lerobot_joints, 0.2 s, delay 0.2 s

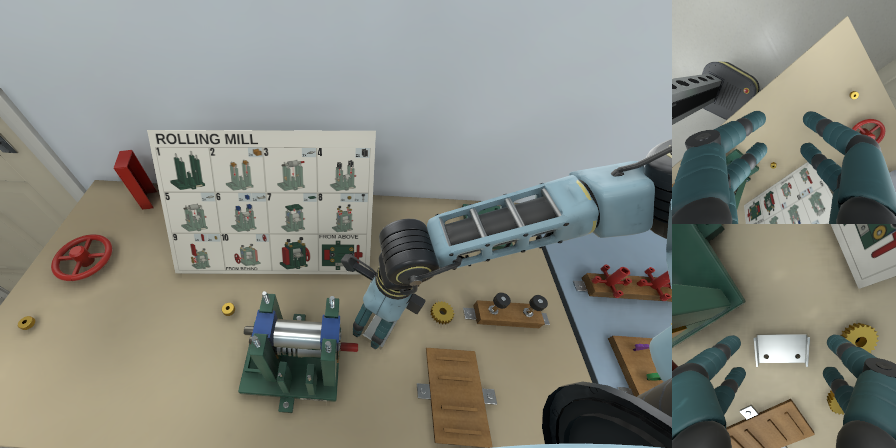R joints 84 55 -116 128 -116 65 -51, 343 -168 903, 6 4 -100, 65 -76 1, 83, tips 19 -50 131, 19 49 131, -19 49 131, -19 -49 131. L joints 98 99 -83 126 -82 103 58, 333 400 1130, 0 0 -100, 87 50 0, 35, tips 18 26 131, 19 -25 131, -19 -26 131, -19 26 131. Torso joints 791. Base. Camera 125 -20 1485, 60 -17 -78, -28 -96 0
{"right_j1.pos": 83.8, "right_j2.pos": 54.5, "right_j3.pos": -116.2, "right_j4.pos": 127.6, "right_j5.pos": -116.3, "right_j6.pos": 65.2, "right_j7.pos": -51.1, "right_grip.pos": 74, "right_thumb_x.pos": 18.5, "right_thumb_y.pos": -49.5, "right_thumb_z.pos": 131.2, "right_index_x.pos": 18.6, "right_index_y.pos": 49.4, "right_index_z.pos": 130.9, "right_middle_x.pos": -18.6, "right_middle_y.pos": 49.5, "right_middle_z.pos": 130.7, "right_ring_x.pos": -18.6, "right_ring_y.pos": -49.5, "right_ring_z.pos": 131.4, "left_j1.pos": 98.4, "left_j2.pos": 98.5, "left_j3.pos": -83.5, "left_j4.pos": 125.5, "left_j5.pos": -82.3, "left_j6.pos": 103.0, "left_j7.pos": 57.6, "left_grip.pos": 31, "left_thumb_x.pos": 18.5, "left_thumb_y.pos": 25.8, "left_thumb_z.pos": 130.9, "left_index_x.pos": 18.6, "left_index_y.pos": -25.4, "left_index_z.pos": 130.9, "left_middle_x.pos": -18.6, "left_middle_y.pos": -25.6, "left_middle_z.pos": 131.2, "left_ring_x.pos": -18.6, "left_ring_y.pos": 25.6, "left_ring_z.pos": 131.1, "t1.pos": 790.9, "forward.pos": 0.0, "left.pos": 0.0, "turn_left.pos": 0.0}

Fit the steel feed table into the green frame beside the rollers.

{"right_j1.pos": 85.3, "right_j2.pos": 61.5, "right_j3.pos": -117.3, "right_j4.pos": 131.7, "right_j5.pos": -114.5, "right_j6.pos": 68.1, "right_j7.pos": -55.3, "right_grip.pos": 74, "right_thumb_x.pos": 18.5, "right_thumb_y.pos": -49.0, "right_thumb_z.pos": 131.1, "right_index_x.pos": 18.6, "right_index_y.pos": 49.2, "right_index_z.pos": 130.9, "right_middle_x.pos": -18.6, "right_middle_y.pos": 49.1, "right_middle_z.pos": 131.1, "right_ring_x.pos": -18.6, "right_ring_y.pos": -49.3, "right_ring_z.pos": 131.3, "left_j1.pos": 98.4, "left_j2.pos": 98.5, "left_j3.pos": -83.5, "left_j4.pos": 125.5, "left_j5.pos": -82.3, "left_j6.pos": 103.0, "left_j7.pos": 57.6, "left_grip.pos": 32, "left_thumb_x.pos": 19.1, "left_thumb_y.pos": 26.5, "left_thumb_z.pos": 130.9, "left_index_x.pos": 18.6, "left_index_y.pos": -25.7, "left_index_z.pos": 130.6, "left_middle_x.pos": -18.6, "left_middle_y.pos": -26.5, "left_middle_z.pos": 131.1, "left_ring_x.pos": -18.6, "left_ring_y.pos": 26.7, "left_ring_z.pos": 130.9, "t1.pos": 790.9, "forward.pos": -0.2, "left.pos": -0.1, "turn_left.pos": 0.0}
